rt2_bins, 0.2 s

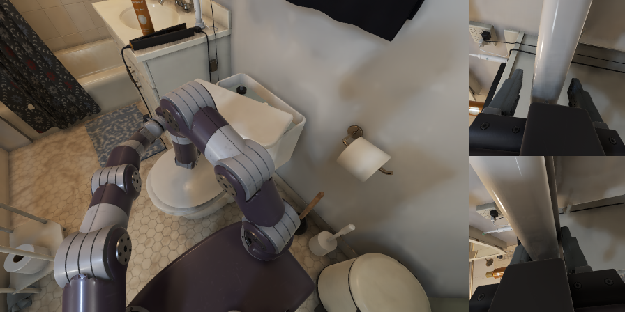R 535 -297 282, 66 -75 -4, -2 4 -100, 41. L 663 -248 282, 42 -91 1, 0 -1 -100, 69. Camera 2 -44 803, 48 -34 -81, -58 -81 0

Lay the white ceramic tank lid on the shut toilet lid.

0 128 128 128 128 128 128 168 131 120 127 126 128 129 69
